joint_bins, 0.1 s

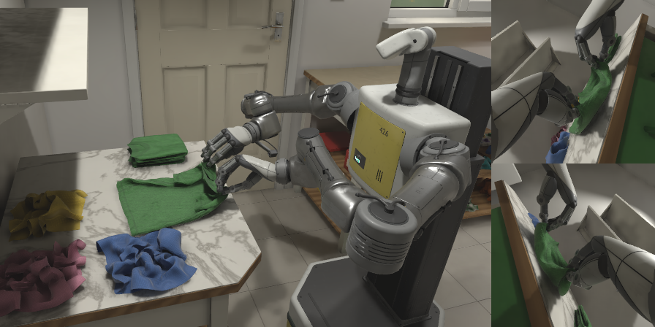R joints 37 62 -27 142 -164 58 -147, 571 -140 855, 81 5 -59, 44 61 66, 0, tips 18 47 133, 26 62 136, 6 60 135, -11 56 131. L joints 81 54 -67 137 -163 74 -120, 572 15 858, 71 -7 -70, -50 64 -58, 0, tips 18 -47 133, 26 -62 136, 6 -60 135, -11 -56 131. Torso joints 477. Base. Camera 843 914 1457, -30 -82 -49, -95 31 5

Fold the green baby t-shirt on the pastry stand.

128 128 128 128 128 128 128 19 128 125 129 128 130 128 128 129 128 128 129 128 128 128 128 128 128 128 128 19 128 132 129 128 126 129 128 127 128 128 127 128 128 128 128 128
